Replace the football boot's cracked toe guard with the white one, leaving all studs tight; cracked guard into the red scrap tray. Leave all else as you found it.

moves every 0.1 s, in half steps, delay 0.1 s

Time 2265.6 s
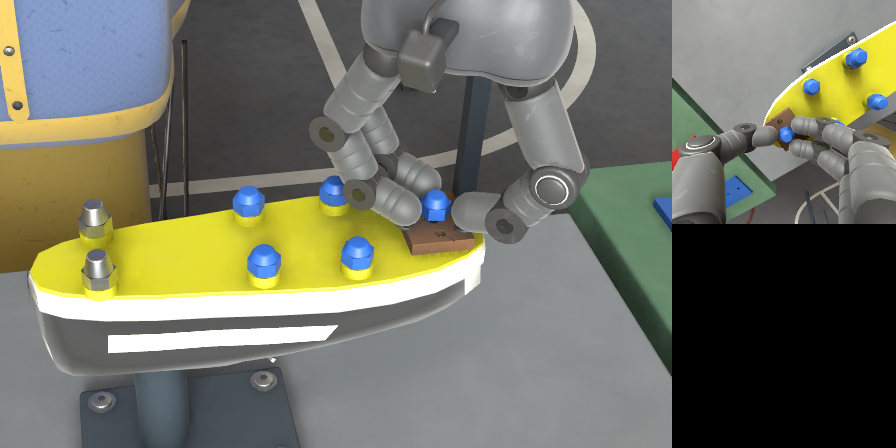C538 R521597381500600500411500545011t500483659i515516660m485516660e417464396

Rt500503500i500495500m500494500
Rt500503500i500495500m500494500
Rt500499499i500499499m500494499
Rt500501499i500499499m500499499
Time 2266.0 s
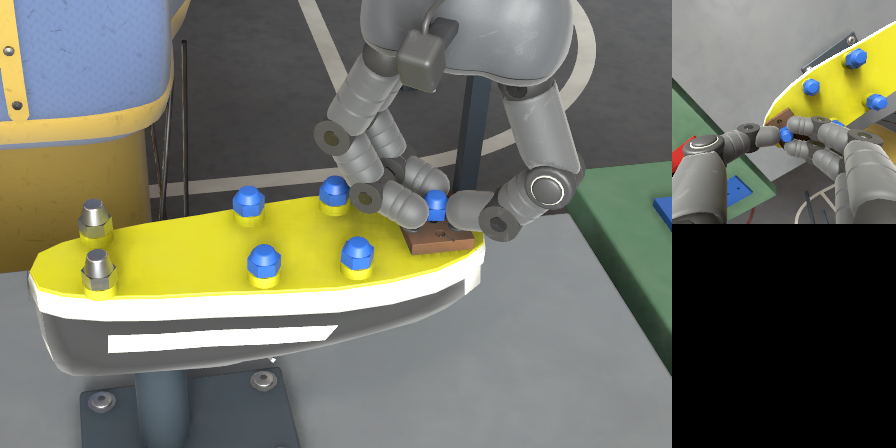C538 R521597381500600500411500545005t500485659i515512661m485511661e417464396

Rt500503498i500498498m500498498
R502498501498498499500t500504497i500497498
Rt500503498
R499496502500498500500t500502499i500497499
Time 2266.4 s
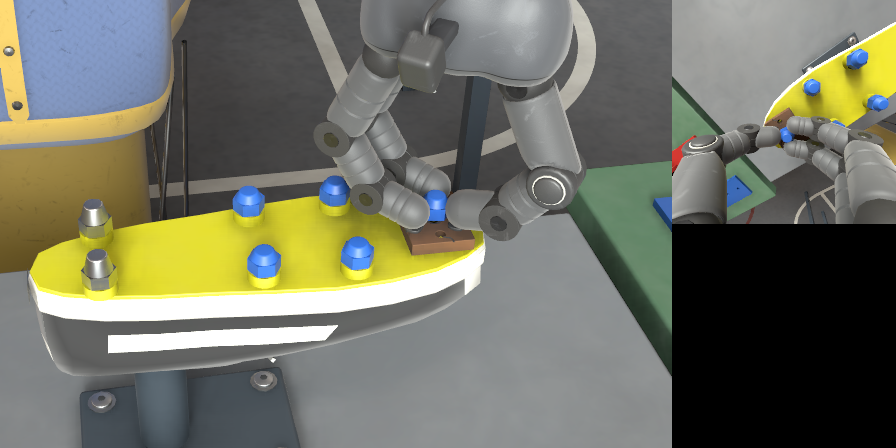C538 R521597381500600499410500544004t500485658i515512660m485511660e417464396

Rt500501500i500499500m500499500
Rt500499500i500501500m500501500
Rt500497500i500503500m500502500
Rt500496500i500504500m500504500
Rt500495500i500505500m500505500
